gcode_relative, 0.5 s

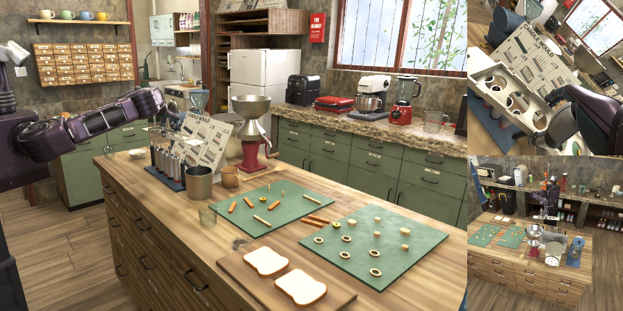R 609 -120 1163, 0 0 -100, 99 -11 0, 52, tips 13 7 105, 21 72 105, 5 72 105, -9 36 47, -18 35 42. Base. Camera -338 -1142 1537, 77 55 -33, 58 -81 -1

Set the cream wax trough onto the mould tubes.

G91 G1 X0.2 Y0.1 Z-0.1 A0.0 B0.0 C0.0 S37.3
M100 (base) 35.2 94.3 -5.6
